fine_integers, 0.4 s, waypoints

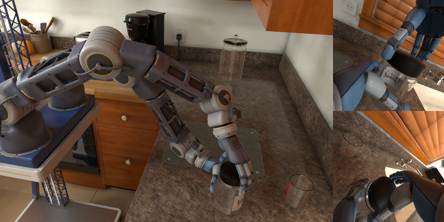R 879 -131 144, 0 0 -100, 65 -76 0, 81, tips 13 -16 101, 18 93 101, 3 95 102, -11 95 99. L 879 -131 76, 36 -89 -26, -93 -38 0, 81, tips 13 18 99, 18 -90 104, 3 -91 104, -11 -89 102. Camera 785 -691 674, -17 84 -52, 98 20 2
87854,-13136,14450,29452,10914,3,8060,1309,-1575,10065,1771,9330,10121,326,9451,10217,-1059,9533,9923,87857,-13142,7598,17142,-11545,13143,8060,1252,1826,9910,1760,-8951,10405,337,-9123,10447,-1055,-8858,10222

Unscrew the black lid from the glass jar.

87882,-13205,14309,29453,10916,5,8060,1307,-1170,10250,1772,9099,10316,325,8986,10433,-1059,9032,10223,87813,-13166,7584,17145,-11546,13139,8060,1244,1068,10252,1756,-9065,10347,341,-8169,10489,-1049,-7935,10208
